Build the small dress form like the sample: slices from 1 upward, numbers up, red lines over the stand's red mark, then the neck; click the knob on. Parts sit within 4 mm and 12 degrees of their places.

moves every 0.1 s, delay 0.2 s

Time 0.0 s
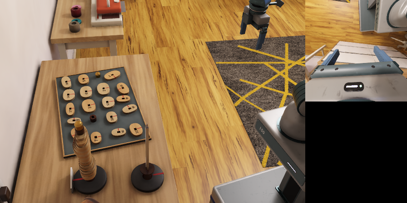C542 R598682536500600500533500406110e664612480

hold
B500500498
B500500493
B500500485
B500500476
B500500468
B500500462
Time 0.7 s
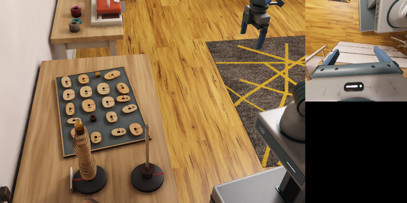C542 R599682537500600500532500405110e664612479

B500500455
B500500449
R501500501 B500500442
B500500437
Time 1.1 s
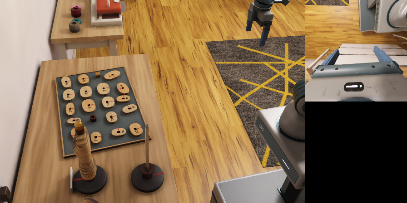C542 R605682543500600500522500402110e664612479

B500500431
B500500427
B500500422
B500500418
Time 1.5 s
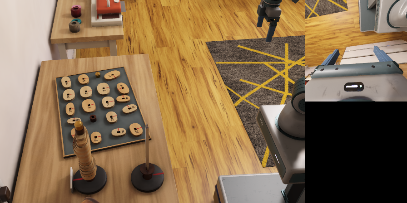C542 R617682552500600500505500400110e664612478

B500500415
B500500413
B500500411
B500500409
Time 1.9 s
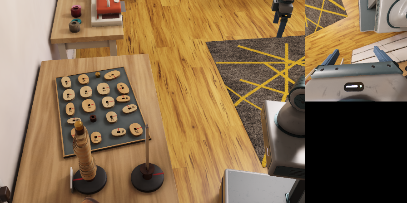C542 R634682560500600500482500402110e663612478

B500500408
B500500409
B500500410
B500500412
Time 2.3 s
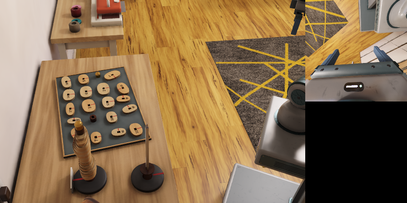C542 R655682564500600500458500409110e662612477

B500500414
B500500417
B500500421
B500500425
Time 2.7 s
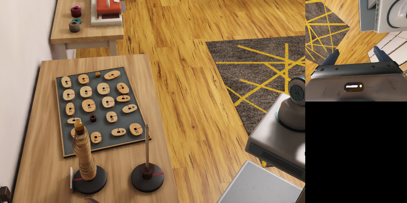C542 R675682563500600500437500422110e661612477

B500500430
B500500435
B500500441
B500500447
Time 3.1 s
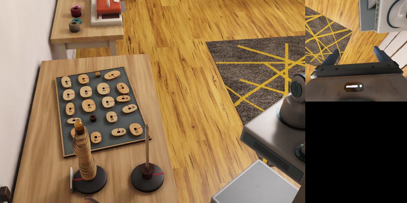C542 R691682558500600500423500436110e661612476

B500500454
B500500461
B500500469
R499500500 B500500476
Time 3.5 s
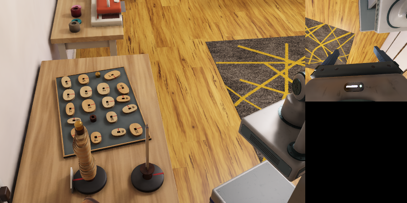C542 R704682552500600500413500451110e660612476

B500500483
R499500501 B500500491
B501500499
B504500508
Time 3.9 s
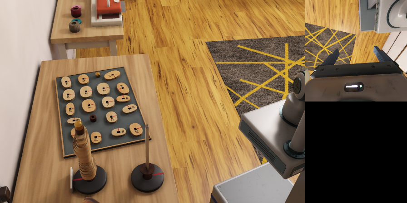C542 R709682548500600500410500457110e660612476

B509500517
B514500527
B519501535
B523501543
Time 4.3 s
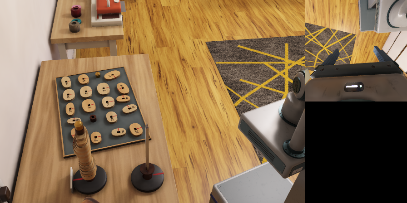C542 R708682550500600500410500456110e659612478

B528501550
R499500501 B532502556
B536502563
B539502569
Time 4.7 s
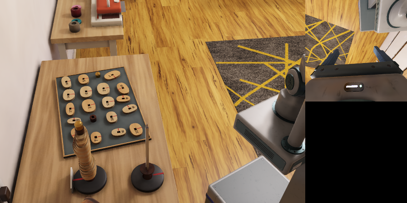C542 R695682563500600500416500446110e655612486

B542503573
B544503579
B546504583
B548504584
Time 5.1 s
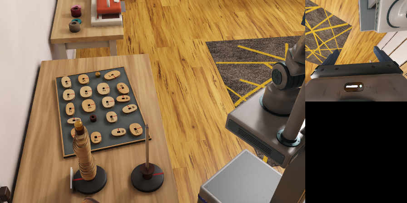C542 R671682582500600500427500431110e646612498

B549504587
B549504587
B549504588
B550505588
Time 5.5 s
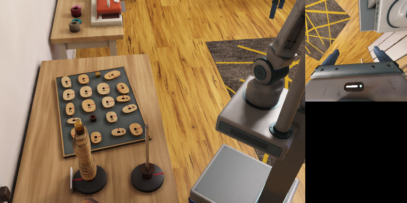C542 R636682598500600500446500416110e632612511

B549504585
B547504582
B545504577
B543504576
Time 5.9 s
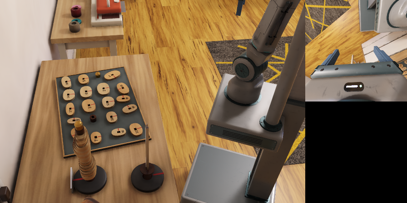C542 R596682605500600500469500405110e615612520

B540503570
B537503563
B533503557
B529502551
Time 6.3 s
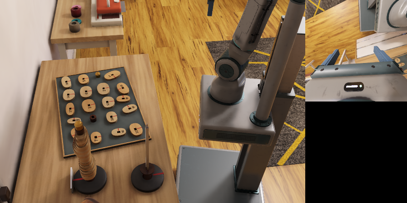C542 R565682604500600500488500401110e598612524

B525502542
B521502534
B516501528
R501500500 B511501520
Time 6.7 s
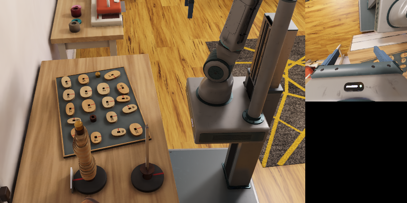C542 R538682598500600500505500400110e586612525

B506501512
hold
hold
hold
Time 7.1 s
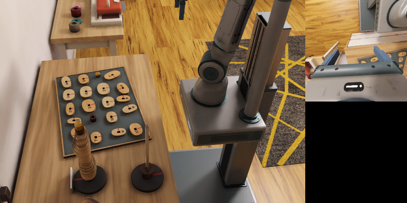C542 R528682594500600500511500401110e581612524

hold
hold
R492500498500508500460 B500500500
R482500494500517500500
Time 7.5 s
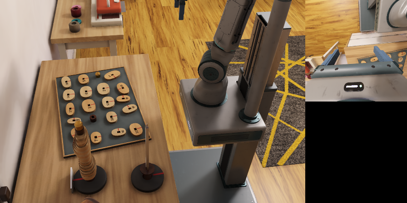C542 R528682594500600500512500401110e581612524

R467500490500530500500
R456501487500541500500
R449505484500548500500
R446511483500550500500
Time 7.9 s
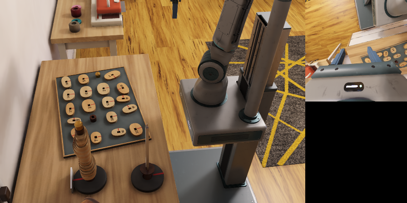C542 R521682592500600500489500401070e577611525

R447519483500551501500
R447526484500550501500
R448532484500549501500
R448536484500548501500
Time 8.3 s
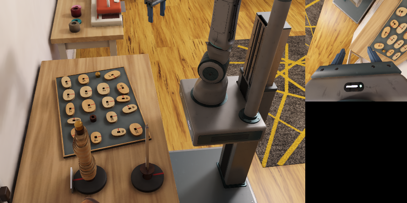C542 R500686586500600500428500431070e564610528

R450540485500546501500
R451542485500545501500
R452545485500544501500
R453548485500543501500
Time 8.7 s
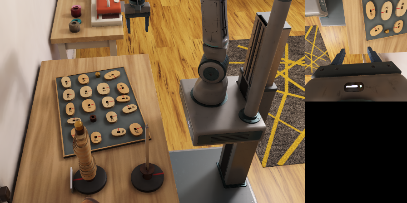C542 R479700579500600500400500491070e547611532

R454551486500541501500
R457553487500539500500
R463551490500532500500
R471547492500524501500
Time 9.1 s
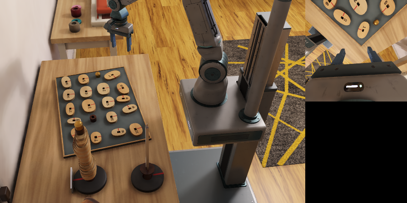C542 R460719573501600500413500549070e526618534

R483536496500514501500
R492525498
R498512500
hold
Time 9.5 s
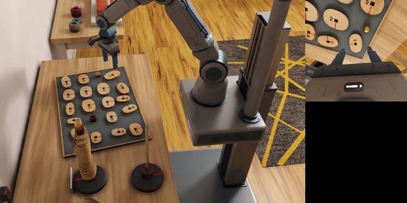C542 R448738570501600500436501577070e508627534

hold
hold
hold
hold
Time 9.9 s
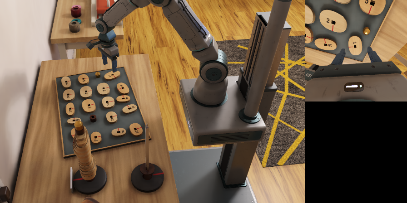C542 R447742569500600500436500577070e507628534

R503510500
R505520500
R504528500
R502528500
R500521499
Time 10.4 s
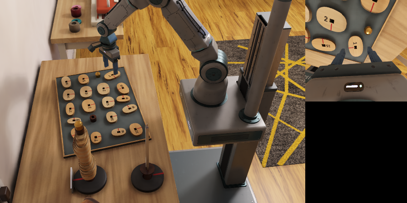C542 R448747570500600500436500577070e505629535

R500513499
hold
R501502500
hold
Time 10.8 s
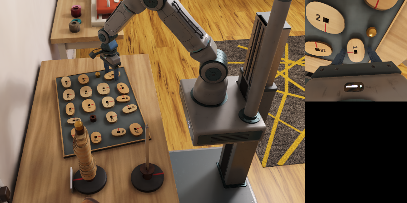C542 R448754569500600500436500577070e501633536

R500500500500500500479
hold
hold
hold
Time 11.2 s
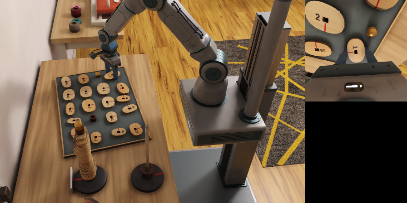C542 R448755569500600500436500577053e501633536

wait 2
R500488500
R501474498500499500500
R505455487500496501500
R509443474500493500500
R513439460500489500500
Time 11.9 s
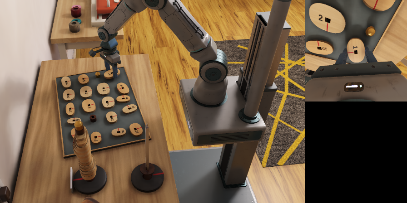C542 R448750569500600500436500577053e503631535

R516442452500486499500
R519447446500485499500
R520450443500484499500
R520453440500483500500
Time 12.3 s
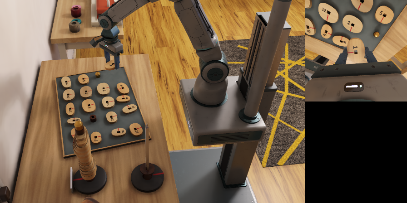C542 R453727555500600500426500567053e522619527

R520455438500483500500
R521458436500483499500
R522460435500482499500
R522463434500482499500
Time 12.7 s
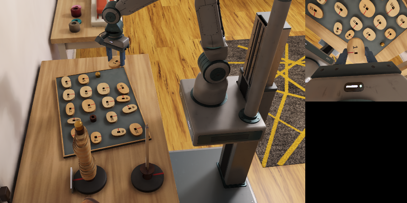C542 R461707531499600500412499548053e542612523

R523466433499482500500
R523470430499481500500
R523473429500481499500
R523479427500481499500
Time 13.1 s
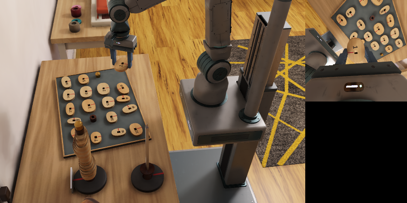C542 R470692504499600500403499525053e554610523

R524485427500481499500
R525492426499481500500
R525497426499482500500
R523500432499484500500
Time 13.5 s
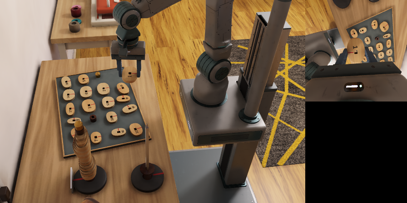C542 R478683479500600501400500502053e554610520

R519500441499487500500
R514500457499492500500
R509500472499496500500
R504500487
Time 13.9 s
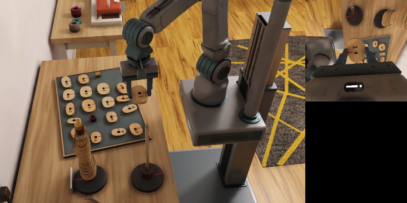C542 R488682450500600500403500477053e548612512

hold
R500500500
hold
R501500498
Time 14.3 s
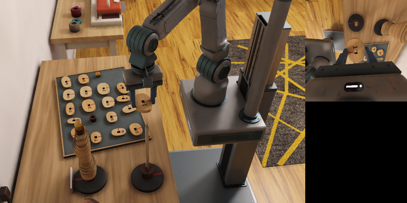C542 R491682440500600500404500472053e546613509

R502500490500502500500
R504500478500504500500
R506501464500505500500
R508503457500505500500
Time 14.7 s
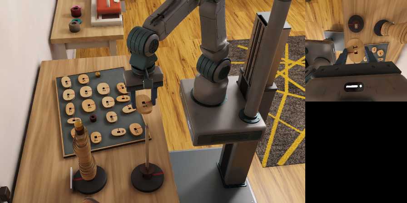C542 R492682437500600500403500474053e546613508

R506506464
R504510478
R502512492
R501513498
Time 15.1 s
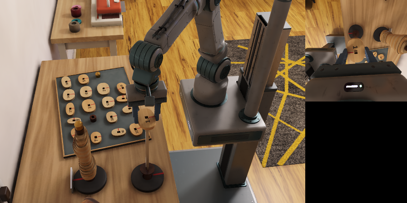C542 R494684422500600500402500479053e540616499

R500513500499500499500
R500514500496500499500
R500518500489500497500
R501522500481500496500
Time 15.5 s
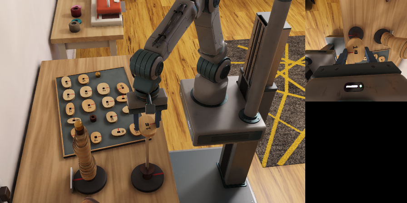C542 R495689421500600499402500479053e539617497

R502527499473500493500
R503532499467499492500
R502537499466500492500
R501541500470500493500
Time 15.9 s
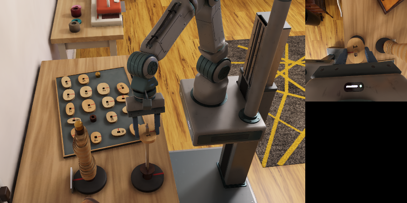C542 R495699421507595470402500479053e541615504

R501546500474500494500
R501552501481500496500e452515504
R502560502490500498500e444522499
R502559502e447526495
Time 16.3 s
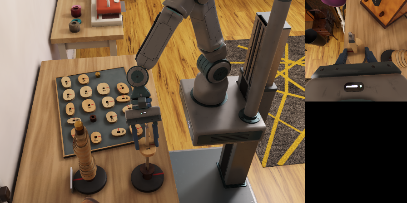C542 R495715420514574434402500479053e534615510

R502552502
R503536502
R503524502501499499515
R502512502
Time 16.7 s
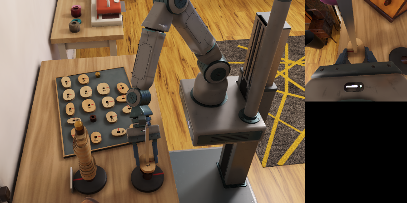C542 R494737420514570430402499480053e514625509

R500504500
hold
R501500500
hold
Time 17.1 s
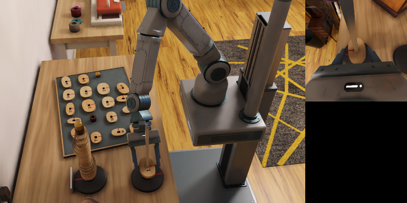C542 R495742421515571431402500479068e508628508

R501500499
hold
R498495505
R495488515
R489482533502501501500
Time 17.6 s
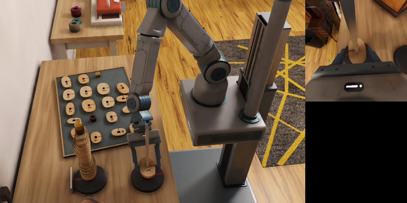C542 R495742421515571431402500479068e508628508

R481479551507500502505
R473483564514500503500
R468490570522499504500
R467498572527499505500
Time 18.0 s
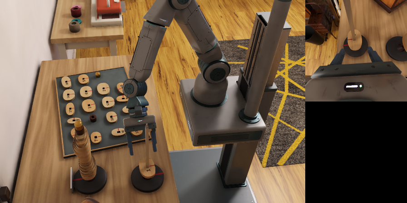C542 R489734436514575435402499479073e517622513

R466503573529499506500
R466506573528499507500
R465507573526499507500
R466508573522499506500
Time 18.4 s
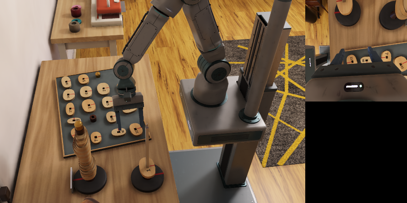C542 R477734465508594466403500478073e528617514

R465509573519499504500
R466510573514499503500
R465510573509498502500
R466510573
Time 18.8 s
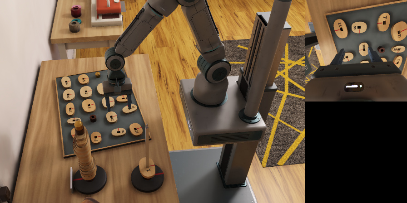C542 R463737495502600494403500476073e526618513

R466511573502499501500
R468512568501499501500
R472511562
R478510547500499500500
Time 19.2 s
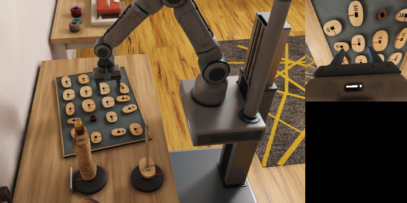C542 R451740521500600499403500475073e516622520

R486509531
R493507515
hold
R499500501
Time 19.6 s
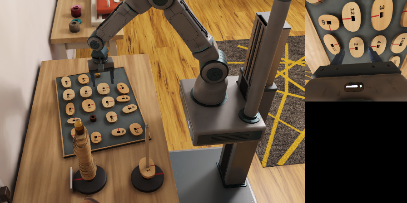C542 R442745542501600500404500473073e507628528

hold
hold
R500505500
R499512500
R499517500
